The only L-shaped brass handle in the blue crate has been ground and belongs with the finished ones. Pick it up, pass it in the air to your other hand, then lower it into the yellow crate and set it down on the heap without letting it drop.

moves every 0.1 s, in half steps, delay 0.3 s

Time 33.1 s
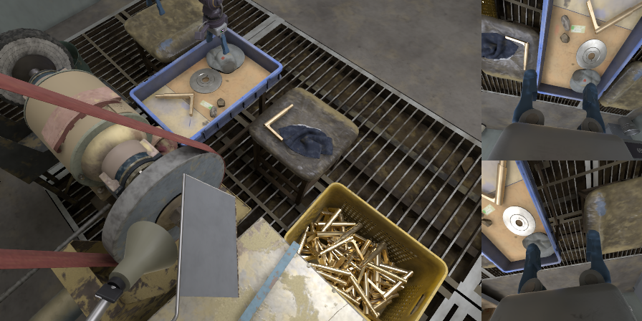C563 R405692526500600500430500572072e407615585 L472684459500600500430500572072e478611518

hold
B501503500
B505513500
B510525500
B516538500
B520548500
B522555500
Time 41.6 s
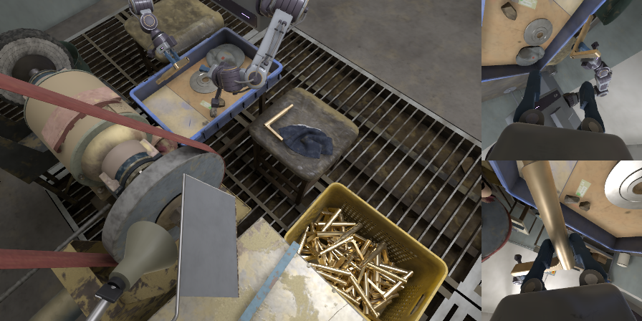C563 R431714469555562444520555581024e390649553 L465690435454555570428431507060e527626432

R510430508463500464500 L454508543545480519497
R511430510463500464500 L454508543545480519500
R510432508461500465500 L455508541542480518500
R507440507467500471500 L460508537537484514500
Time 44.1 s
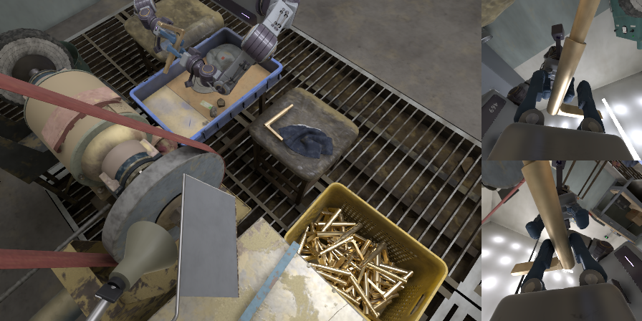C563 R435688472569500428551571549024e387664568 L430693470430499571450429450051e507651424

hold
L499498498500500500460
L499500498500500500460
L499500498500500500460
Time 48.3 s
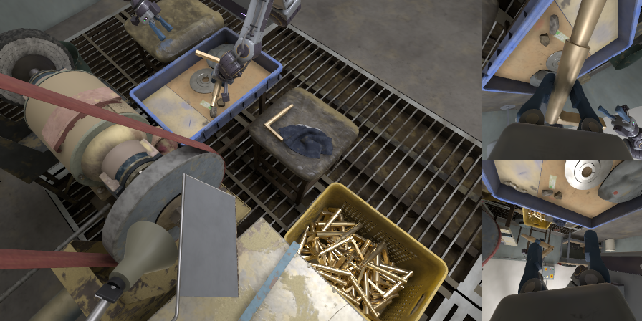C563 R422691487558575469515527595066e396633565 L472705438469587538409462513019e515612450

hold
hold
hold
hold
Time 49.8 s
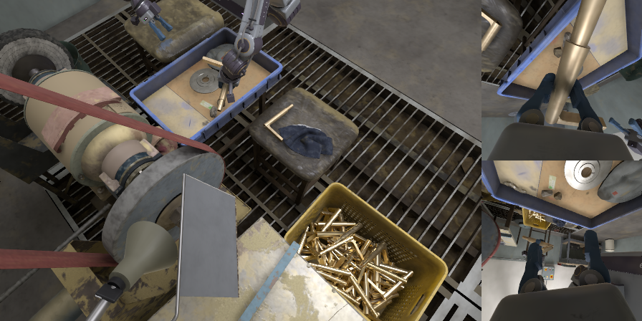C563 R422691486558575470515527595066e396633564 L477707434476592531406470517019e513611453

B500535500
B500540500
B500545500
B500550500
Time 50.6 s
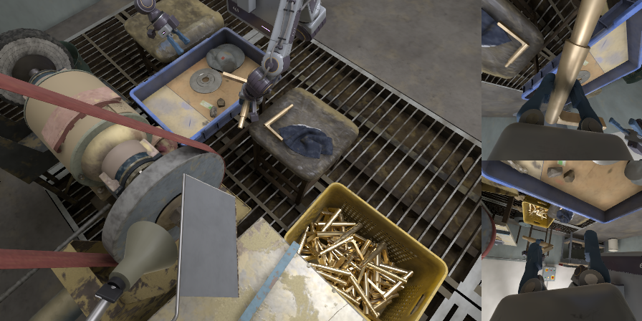C563 R443691465558575470515527595066e414633545 L498707413476592530406470517019e531611434

B500570500
B500572500
B500574500
B500576500
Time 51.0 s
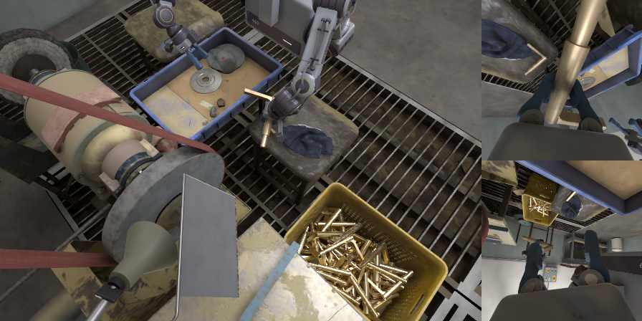C563 R462691446558575470515527595066e433633526 L517707393476592530406470517019e550611415

B500577500
B500577499
B500576499
B500575500
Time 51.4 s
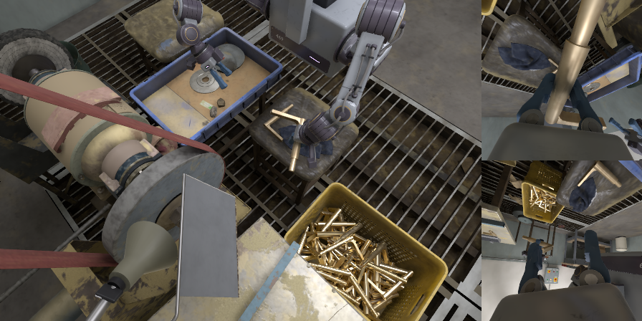C563 R483691423558575470515527595066e454633504 L538707371476592530406470517019e571611393

B500573500
B500572500
B500569500
B500566500
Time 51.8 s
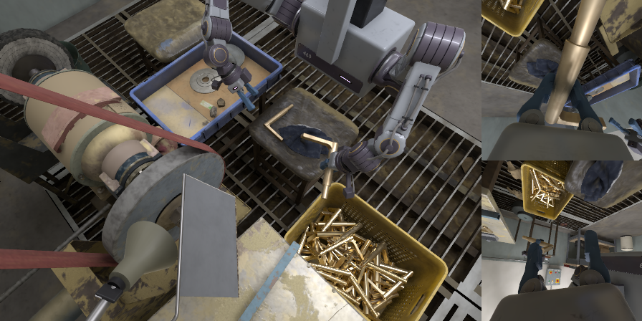C563 R506691401558575470515527595066e476633481 L561707348476592530406470518019e593611370

B500562500
B500559500
B500554500
B500549500
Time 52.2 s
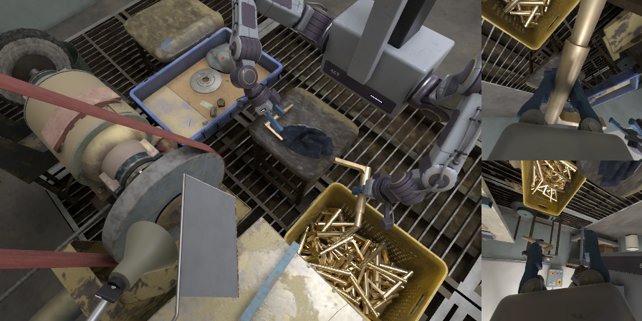C563 R525691380558575469515527595066e497633460 L580707327476592530406470518019e614611349

B500544500
B500538500
B500532500
B500526500
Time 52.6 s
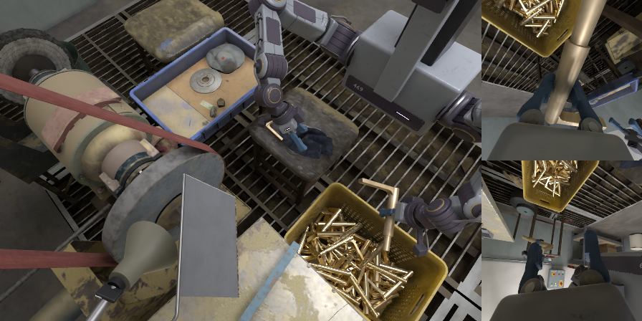C563 R541691364558575469515527595066e513633444 L596707311476592530406470518019e630611332

L498496501 B500520500
B500514500
B500507500
hold
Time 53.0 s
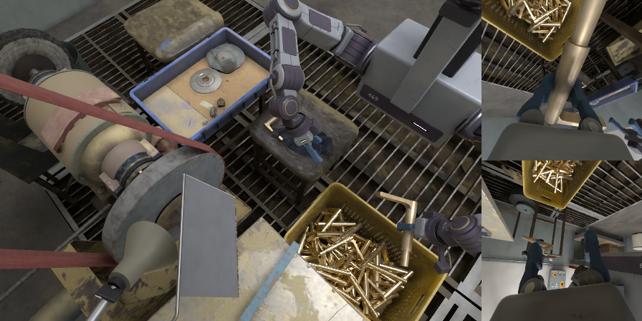C563 R550691355558575469515527595066e522633434 L605707302476592530406470518019e639611322

hold
hold
hold
hold
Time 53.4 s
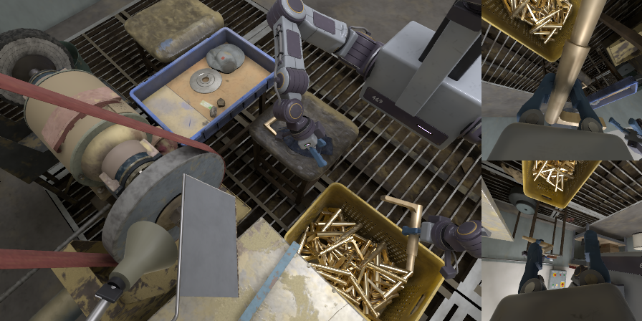C563 R551691353558575470515527595066e525633431 L606707300476592530406470518019e642610320

hold
hold
L500500500500500500500
R500506500e500506500 L500506500e500506500
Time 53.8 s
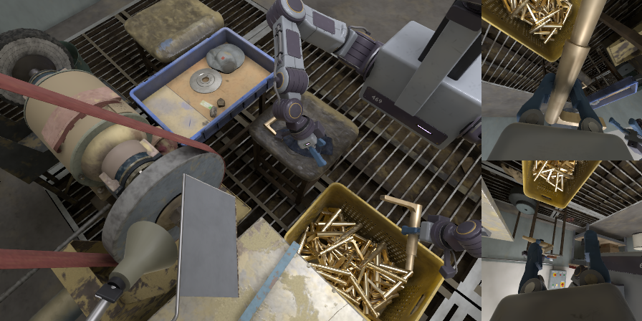C563 R551691353558575469515527595066e525633431 L606707300476592530406470518019e642610320

R500518500e500518500 L500518500e500518500
R500532500e500534500 L499530498e503532501
R500546500e500546500 L501542497e503546501
R501558497e499556498 L501554497e501554497
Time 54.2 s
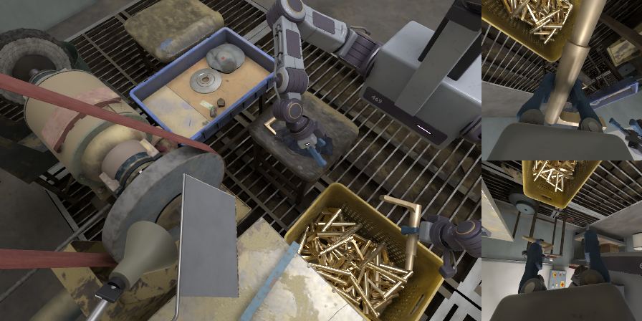C563 R551691353558575469515527595066e525634431 L606708300476592530406470518019e642611320

R499568498e498560497 L502562499e498560494
R499564498e499558498 L500560500e500558496
R500560500e500556500 L500556500e501556497
R500556500e500554500 L500552500e502554499
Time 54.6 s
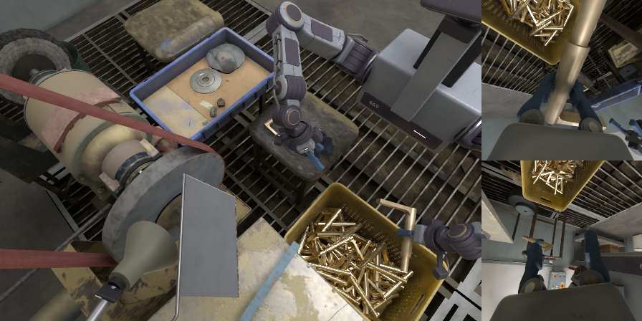C563 R551699353558575470515527595066e525640431 L606716300476592530406470518019e641617319

R500556500e500554500 L501552497e502554499
R499552498e500554500 L501548497e503552501
R499552498e500554500 L499548498e503552501
R500552500e500554500 L500550500e503552501
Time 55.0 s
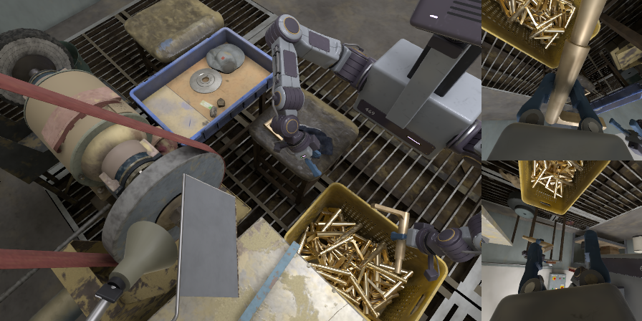C563 R551709353558575470515527595066e525650431 L606726301476592530406470518019e641627319

R500552500e500554500 L500548500e504552502
R500554500e500554500 L502550499e504554500
R500552500e500554500 L501548497e506552501
R501554497e500554500 L499550498e503552501
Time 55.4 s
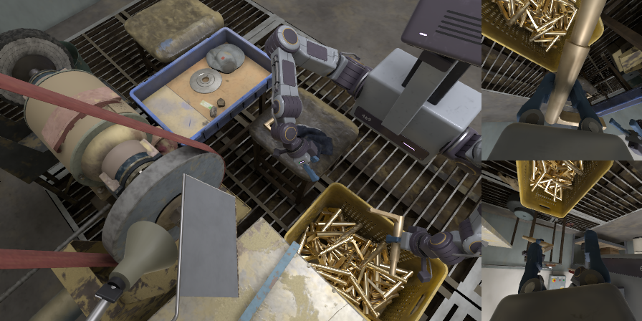C563 R551718353558575470515527595066e525658431 L606735300476592530406470518019e641636319

R501554497e500554500 L499550498e503552501
R499554498e500554500 L500550500e503552501
R500550500e501552502 L502546499e504552502
R500542500e502550503 L502538499e509548506
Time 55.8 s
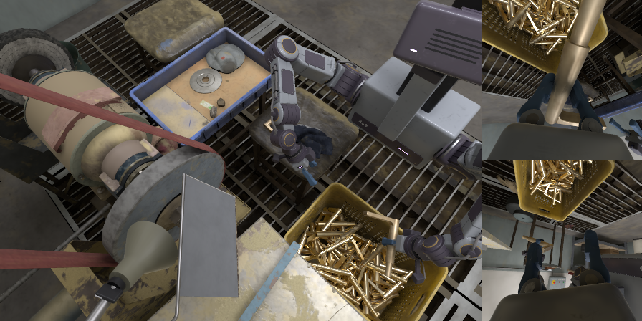C563 R551727353558575469515527595066e525667431 L606743300476592530406470518019e641645319

R500530500e502538503 L499526498e509536506
L499514498e508522505
hold
R499502498
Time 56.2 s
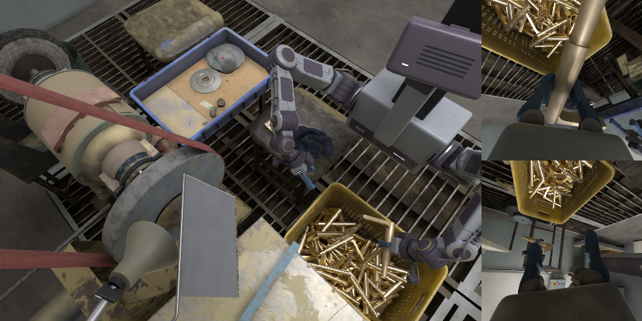C563 R551735353558575470515527595066e525676431 L607751300476592530406470518019e641653319

hold
hold
L500500500
L496520500499504498500
L492548503496508498500
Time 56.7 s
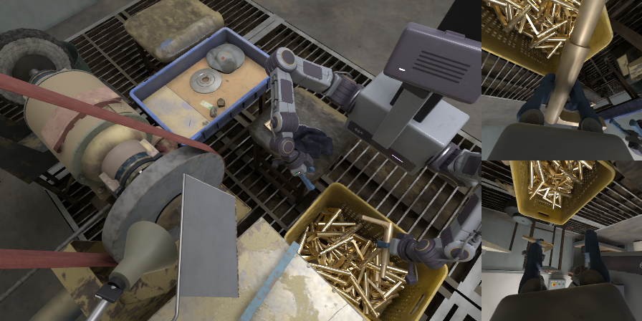C563 R551736353558575469515527595066e525679431 L606753300476592530406470518019e642656320

L486582504491516496500
L483608506488522496500
L484626508487526494500
L484632508486528492500
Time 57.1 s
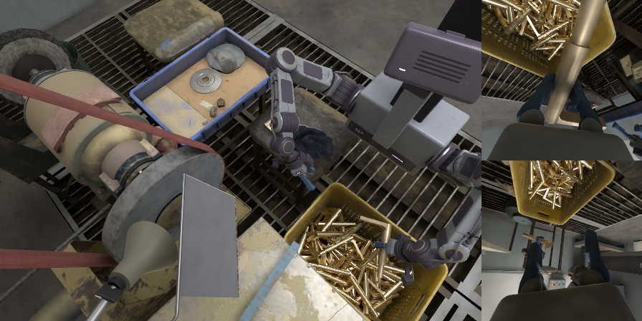C563 R551736353558575470515527595066e525679431 L606758301478593530406471521019e639658319

L487634506484528494500
L487634506484528494500
L489634505484528494500
L490634504484528494500
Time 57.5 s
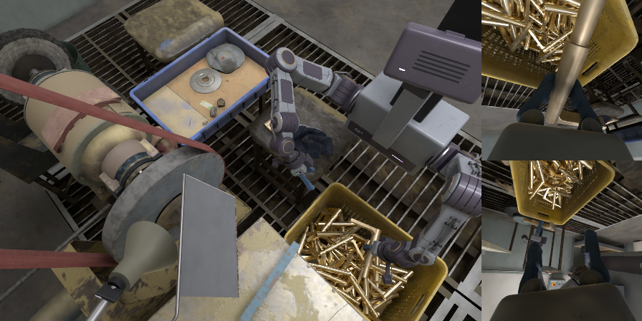C563 R551736353558575470515527595066e525679431 L603779302486596525410477536019e626669313

L490634504484528494500
L495634503484528494500
L497634502484528494500
L497632502486528492500
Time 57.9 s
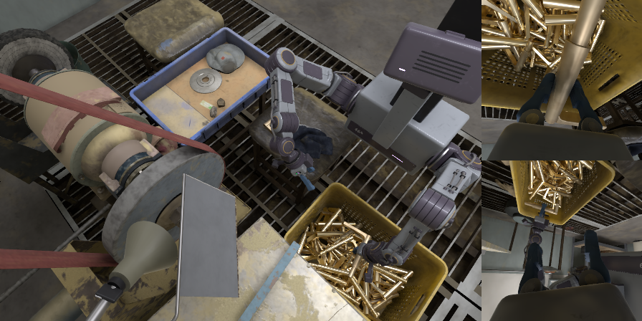C563 R551736353558576470515527595066e525679431 L601802302493598517416485552019e614687310

L496624500487524494500
L497612502491518496500
L498592501494512499500
L500574500497506499500
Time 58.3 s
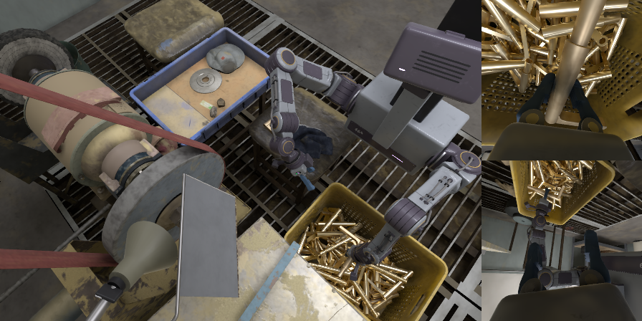C563 R551736353558575470515527595066e525679431 L600822303499599510423493564019e606708311

L501554497
L501540497
L501530497
L501524497
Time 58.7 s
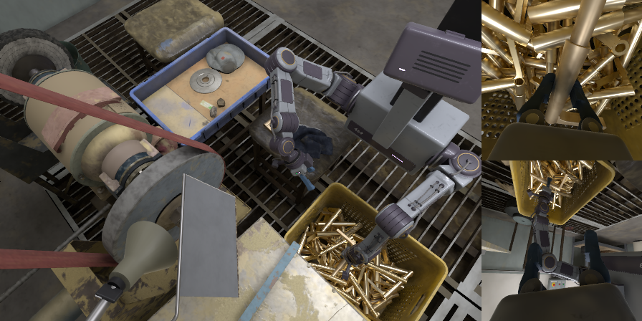C563 R551736353558575470515527595066e525679431 L599840303502600506429497570019e606725313

L499518498
L499512498
L499506498
hold
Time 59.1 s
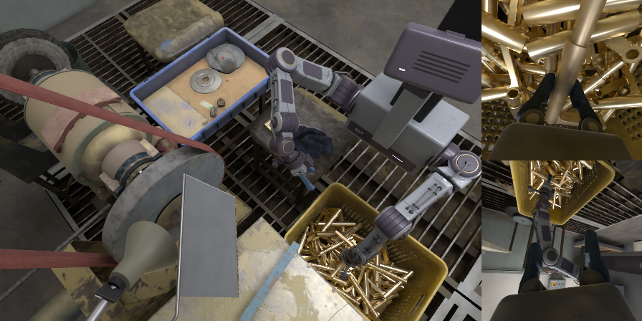C563 R551736353558575470515527595066e525679431 L600846303502600505429498570019e608732313

hold
hold
hold
hold
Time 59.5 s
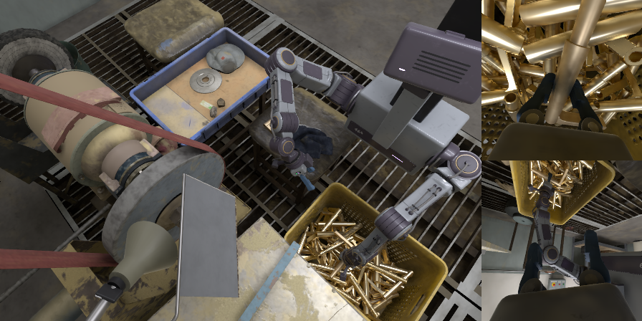C563 R551736353558575469515527595066e525679431 L599848303502600506429497570019e609734313

L499500498
hold
hold
hold
L499502498
L499504498
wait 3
L500504500499500498521
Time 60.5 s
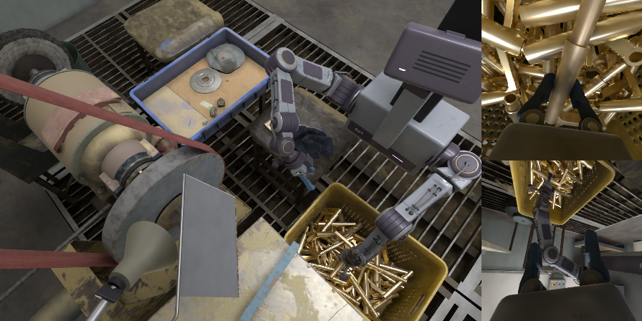C563 R551736353558575469515527595066e525679431 L599848303501600506429497570019e610734313

hold
hold
L500500500
hold
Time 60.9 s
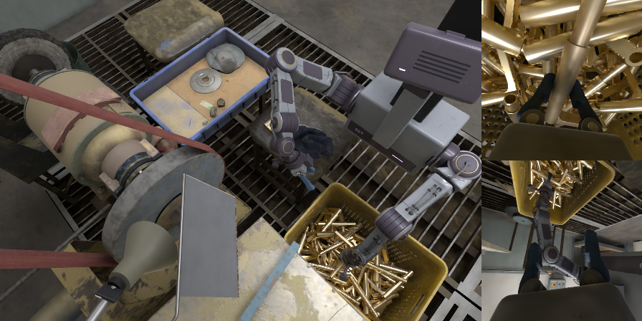C563 R551736353558575469515527595066e525679431 L599848303501600506429497570019e610734313

hold
L500498500
L500488500
L499476498
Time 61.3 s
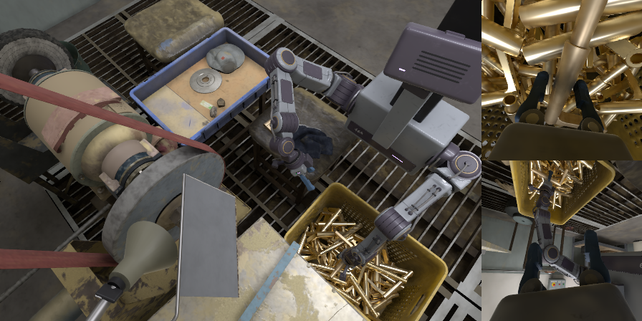C563 R551736353558575469515527595066e525679431 L599849303502600505429497570040e610735314

L499456498
L499438498
L499412498e475412502
L498392497
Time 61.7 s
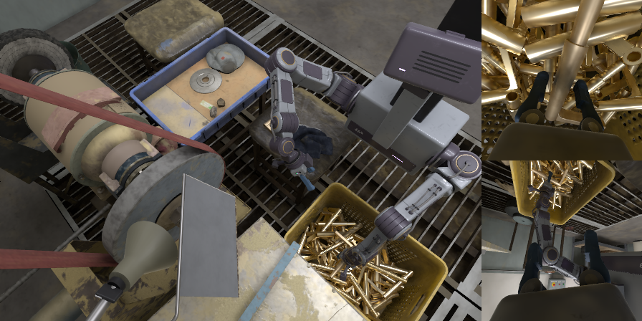C563 R551736353558575469515527595066e525679431 L599846303502600505429497570040e609733314

Re500500500 L501376497e489376498
L499368498e498370501
L500366500e507368507
L499366503
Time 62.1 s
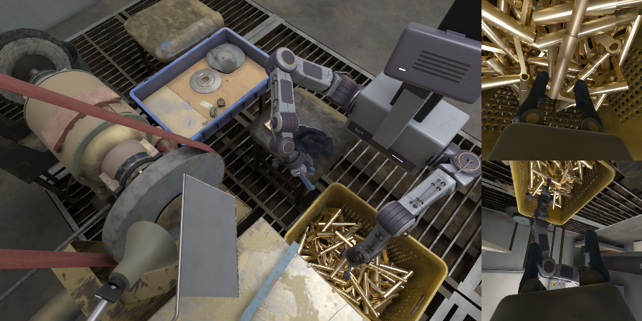C563 R551736353558575469515527595066e525679431 L599832302501600505429498571040e605720313

L499366503e527374516
L500370504e539378516
L499386503
L501412502
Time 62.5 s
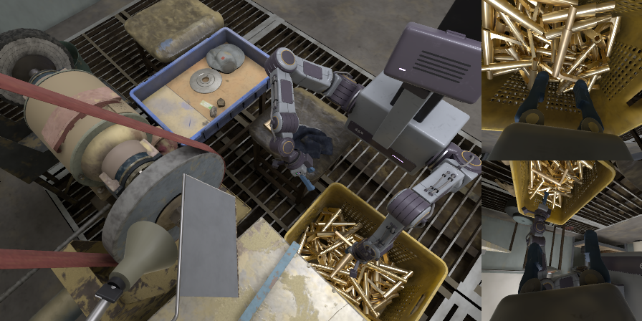C563 R551736353558575469515527595066e525679431 L599810302501600505429498570040e605698315

L501446502
L499474503
hold
hold
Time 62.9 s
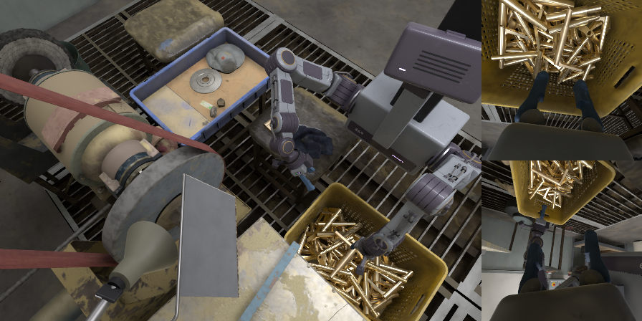C563 R551736353558575469515527595066e525679431 L599792302502600505429498570040e611681318

hold
hold
hold
hold
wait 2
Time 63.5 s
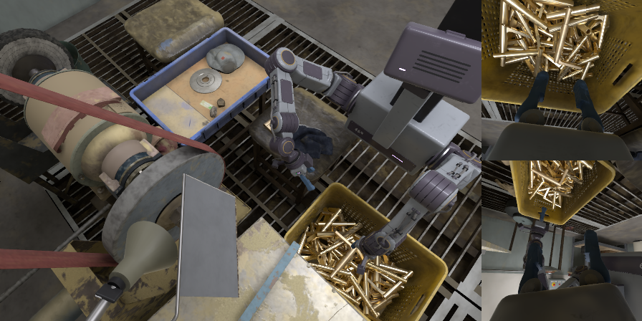C563 R551736353558575469515527595066e525679431 L599790303502600505429497570040e612678319

L500502500
hold
hold
hold
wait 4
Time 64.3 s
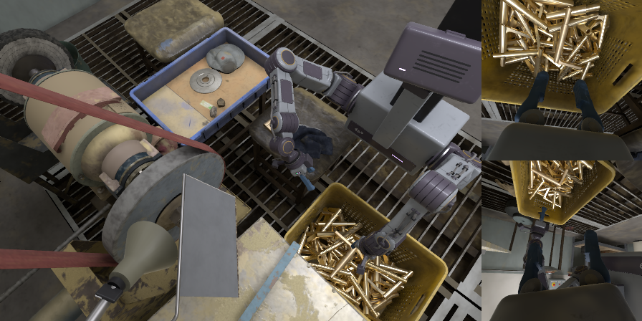C563 R551736353558575469515527595066e525679431 L599790303502600505429497570040e612678319

hold
hold
hold
hold
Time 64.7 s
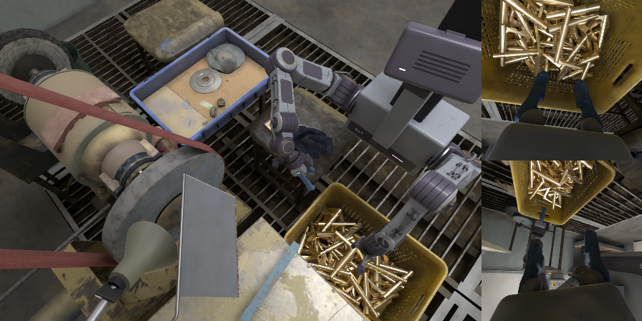C563 R551736353558575469515527595066e525679431 L599790303502600505429497570040e612678319

hold
hold
hold
hold
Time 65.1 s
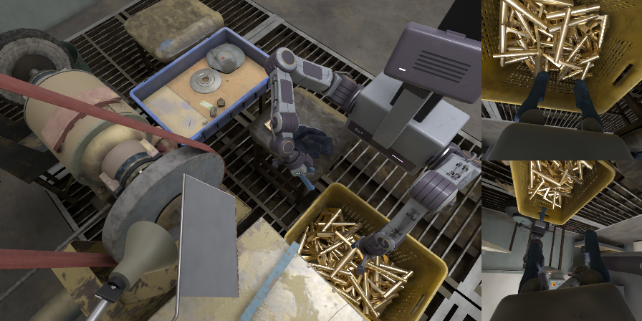C563 R551736353558575469515527595066e525679431 L599790303502600505429497570040e612678319

done
